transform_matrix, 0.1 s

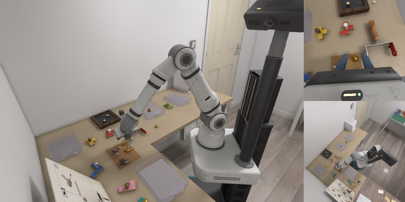R 568 50 869, 37 -47 -80, -78 -63 0, 45. Base. Camera 299 794 1489, 10 -88 -46, -99 -10 -4
matrix: 0.502 -0.780 0.374 0.568 -0.623 -0.626 -0.470 0.050 0.600 0.003 -0.800 0.869; gripper: 0.045
base: 0.000 0.000 0.000

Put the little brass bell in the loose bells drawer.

matrix: 0.502 -0.780 0.374 0.568 -0.622 -0.626 -0.469 0.049 0.600 0.003 -0.800 0.859
